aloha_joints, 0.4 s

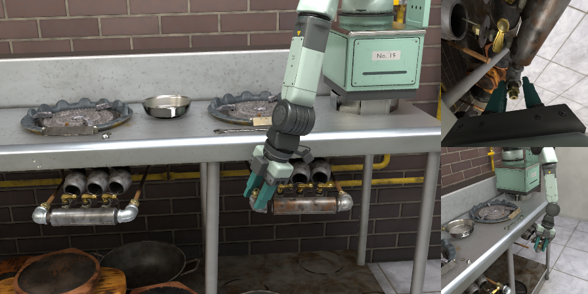R joints -57 84 -4 78 -53 23 77, 373 346 745, 36 -16 -92, -44 84 -32, 35. Camera 513 1416 1256, -5 -94 -33, -100 6 -2
[-1.002, 1.467, -0.074, 1.357, -0.925, 0.407, 1.344, 0.37]

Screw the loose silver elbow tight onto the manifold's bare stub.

[-0.940, 1.477, 0.016, 1.325, -1.008, 0.465, 1.015, 0.28]
